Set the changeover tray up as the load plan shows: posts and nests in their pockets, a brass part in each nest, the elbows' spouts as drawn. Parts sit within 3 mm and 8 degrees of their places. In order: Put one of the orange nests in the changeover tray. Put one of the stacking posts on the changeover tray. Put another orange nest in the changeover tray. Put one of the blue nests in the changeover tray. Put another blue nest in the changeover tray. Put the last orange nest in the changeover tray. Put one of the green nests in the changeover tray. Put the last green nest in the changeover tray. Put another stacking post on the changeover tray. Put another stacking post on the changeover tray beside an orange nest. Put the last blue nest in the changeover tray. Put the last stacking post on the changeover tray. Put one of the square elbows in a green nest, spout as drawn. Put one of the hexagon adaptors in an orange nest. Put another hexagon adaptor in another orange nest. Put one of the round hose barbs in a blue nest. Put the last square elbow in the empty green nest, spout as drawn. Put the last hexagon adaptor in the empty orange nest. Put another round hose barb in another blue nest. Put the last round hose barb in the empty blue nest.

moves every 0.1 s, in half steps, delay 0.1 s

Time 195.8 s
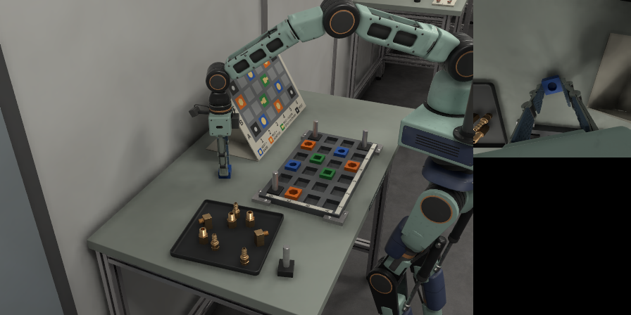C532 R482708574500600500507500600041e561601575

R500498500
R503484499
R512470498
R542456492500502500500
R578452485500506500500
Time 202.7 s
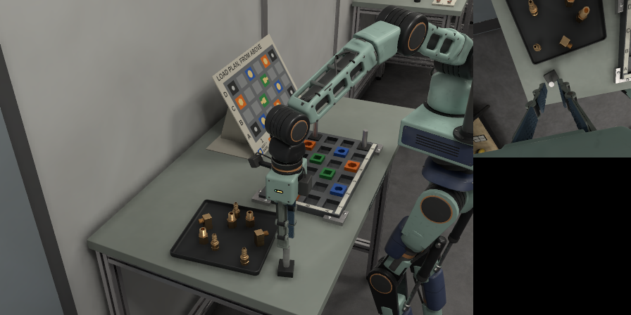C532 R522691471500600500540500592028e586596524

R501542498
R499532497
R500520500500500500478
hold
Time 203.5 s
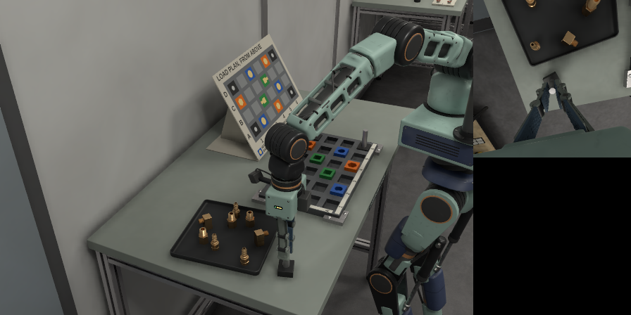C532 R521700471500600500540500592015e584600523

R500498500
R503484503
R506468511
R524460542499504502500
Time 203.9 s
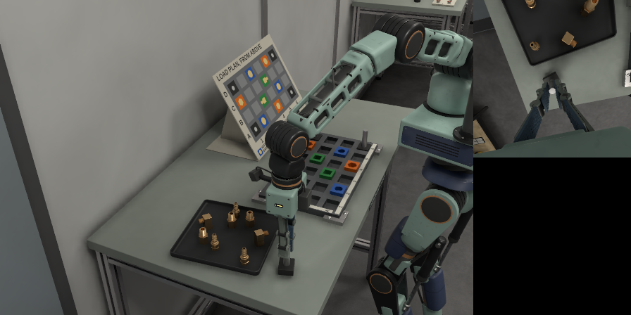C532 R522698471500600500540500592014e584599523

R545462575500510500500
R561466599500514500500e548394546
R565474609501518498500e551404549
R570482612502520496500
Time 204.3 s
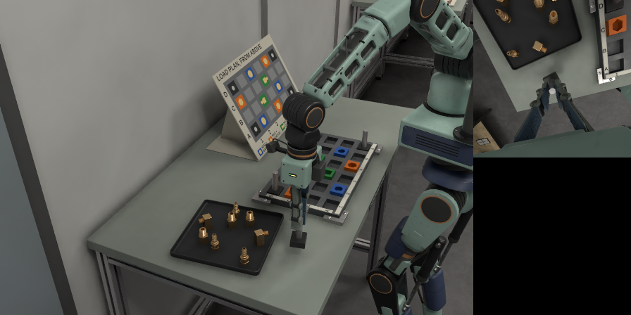C532 R532691488498600499547502588014e592580531

R571488616502520496500
R572494614503520499500
R567498610503518499500
R560510596503514497500
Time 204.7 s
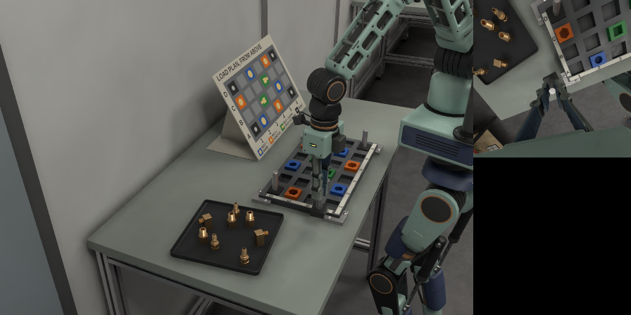C532 R547689513498600499560502580014e603562544

R546522576502508496500
R525526543501504498500
R512526518503502499500
R505516504
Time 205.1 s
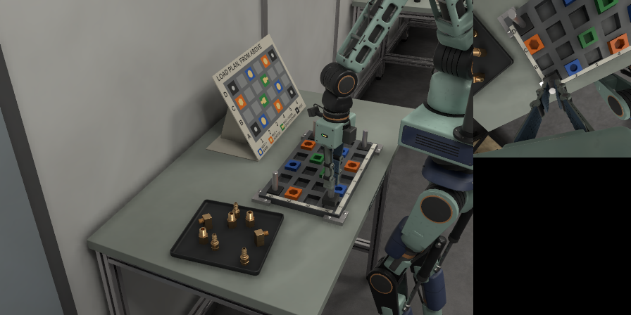C532 R555693527499600499564501577014e607557551

hold
hold
R499500502
R499504502
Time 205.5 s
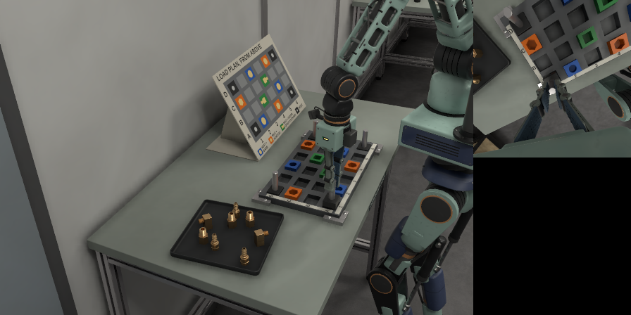C532 R556695527500600500564500577014e606558550

R499506502
R499508502
R500508500
R500508500
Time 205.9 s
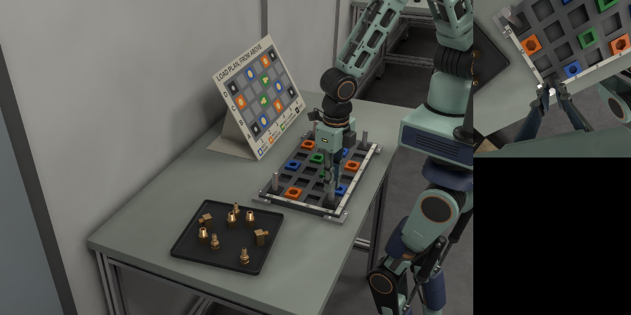C532 R556696528500600500564500577014e605559550

R500510500
R500510500
R500510500
R500508500
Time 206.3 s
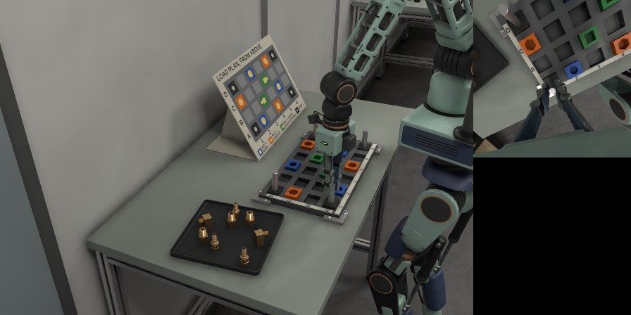C532 R556698528500600500564500577014e604560549

R500508500
hold
hold
R500504500500502500510
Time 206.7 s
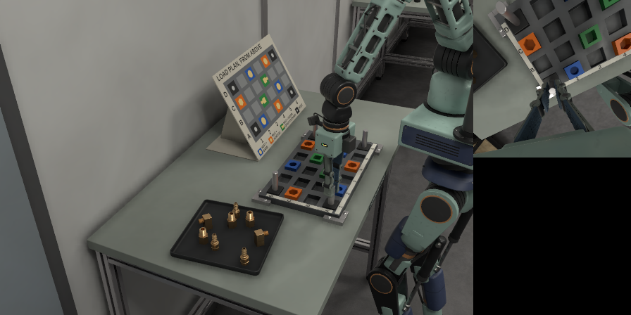C532 R556700528500600500564500577014e603560548

R500504500500502500507
hold
hold
R500496500
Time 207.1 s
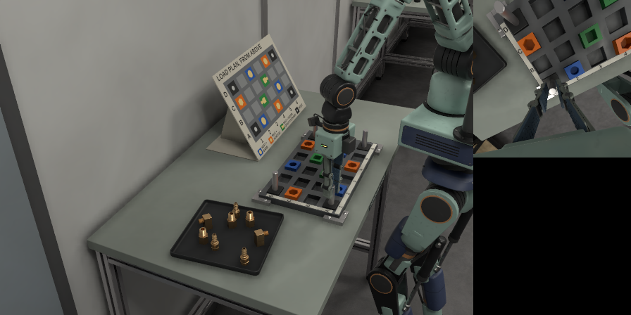C532 R556700528500600500565500576022e603560548

R500484500
R500466500
R497446497500498500500
R490436487500492500500
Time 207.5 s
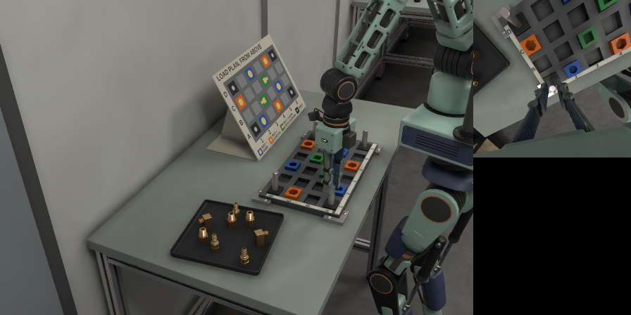C532 R556695528500600500565500576022e605559550

R468446467500478500500
R441464443498460499500
R419492434501444498500
R404514434501432498510e428560464
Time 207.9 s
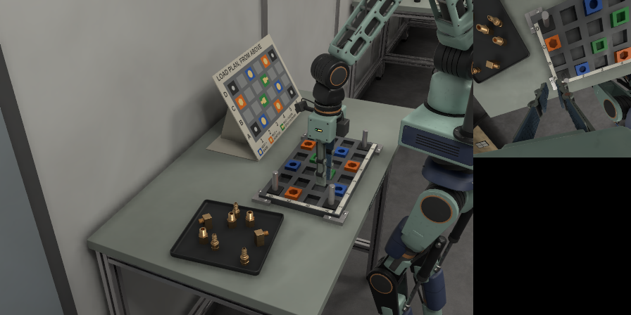C532 R547684519499600499546501589022e606557551

R399528436498428499500
R395532439497430501500
R396532442497436501500
R401534441497442501500
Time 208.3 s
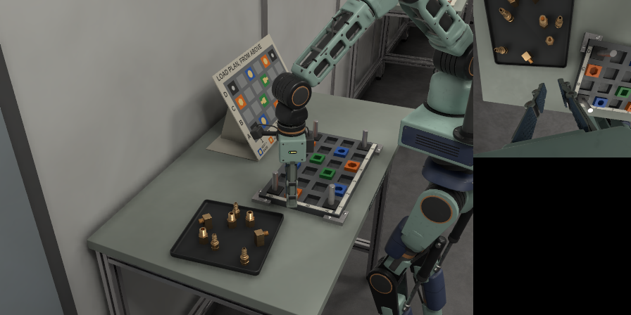C532 R524689505501600500495500600032e589573544

R415536449497456501500
R434534460498470504500
R459528474498484504500
R482524486
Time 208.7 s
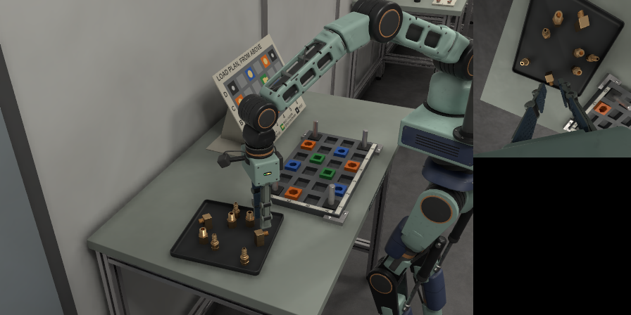C532 R508696495501600500466500594032e576593539

R495514496499498502500
hold
hold
hold
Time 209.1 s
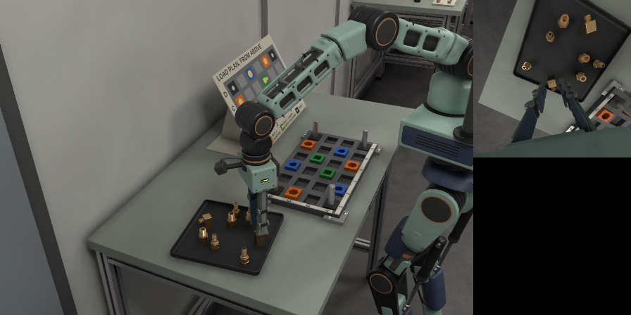C532 R506699494500600500465500593032e574598538

R498510499497502501500
R498520499
R500530500500502500500
R500532500
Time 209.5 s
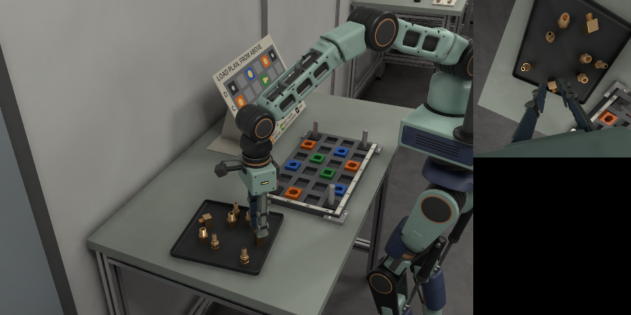C532 R506701494500600499465501594032e574598538

R500526500
R500514500499502502477
R500506500
R500502500500500500500
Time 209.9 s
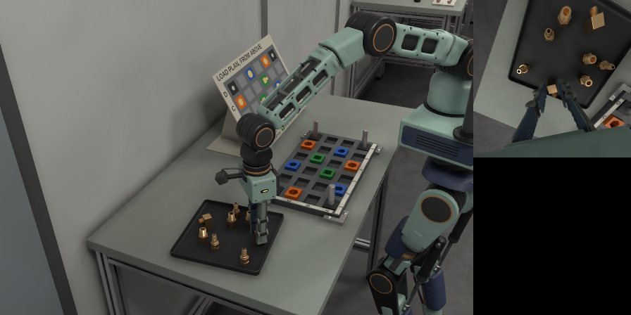C532 R506706494499600499467500594024e573601538

hold
R500498500
R504486502500504500500
R507468505500512500500
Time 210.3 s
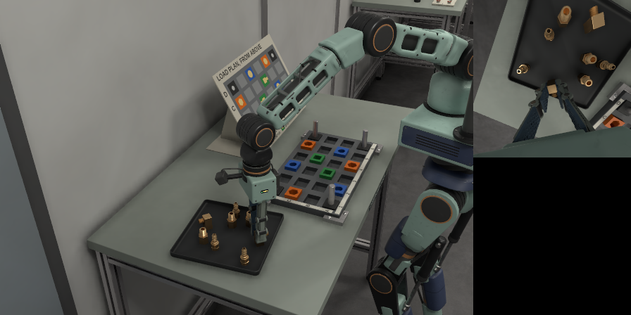C532 R506706494500600499467500594019e573601538

R524452516500532500500
R540446530500554500500
R547454543500566500500
R549466553501572498500
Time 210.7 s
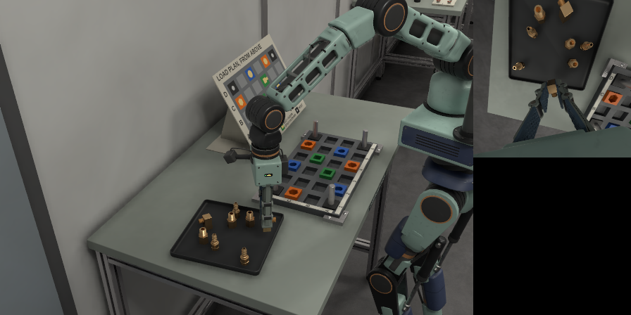C532 R512696498499600499496501600019e578590539

R548478557502574496500
R544484560503574499500
R545490564503574499500
R545492564501574498500
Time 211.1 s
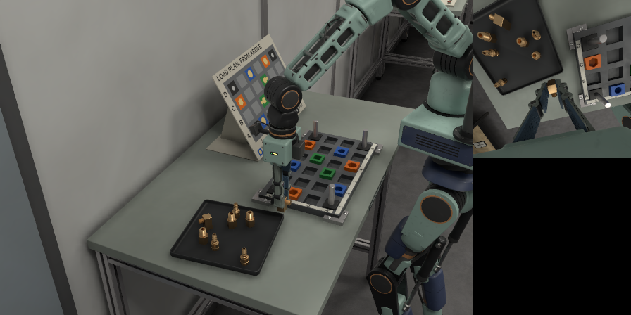C532 R523692511499600499550501586019e587575543

R543494568501574498500
R544496570501574498500e536466506
R547500574503574499500
R550502577503574499500
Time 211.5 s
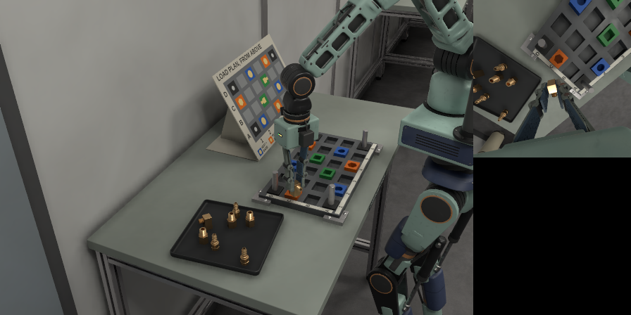C532 R533692527499600499589501546019e595567545

R555504581502572501500
R559506587500572500500
R567510593501572498500
R567514593501564498500
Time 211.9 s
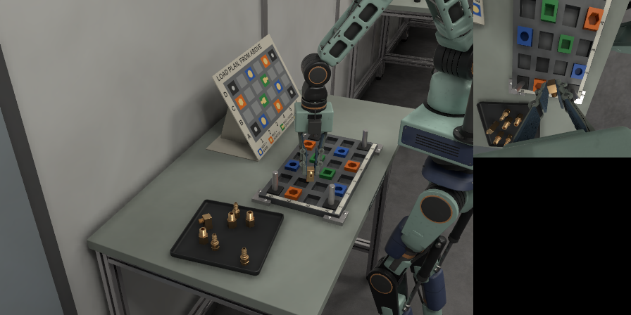C532 R545693545499600498600501491019e603560550

R562518580503550499500
R551522565503536499500
R531522539503520499500
R514520519501508498500
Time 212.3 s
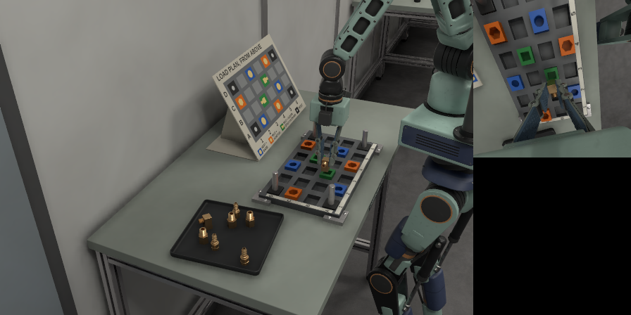C532 R557698561499600499591501458019e606556555

R505512504
hold
R500500500
hold
hold
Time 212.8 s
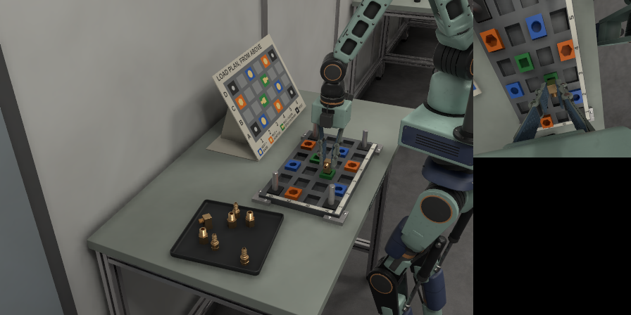C532 R558700563500600499590500456019e604557555

R502502501
R501504503502498501500
R501508503
R502508501
R500508500
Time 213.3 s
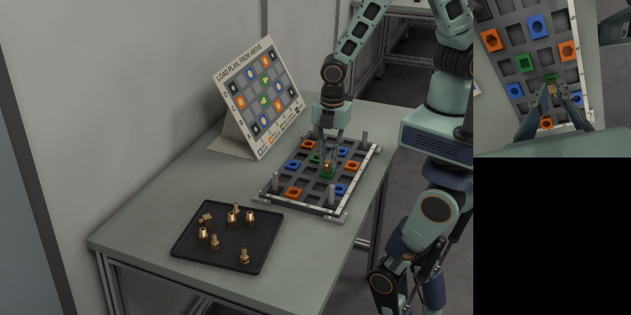C532 R558701563499600500590501457019e603557555

R500508500
R500510500
R500510500
R500508500
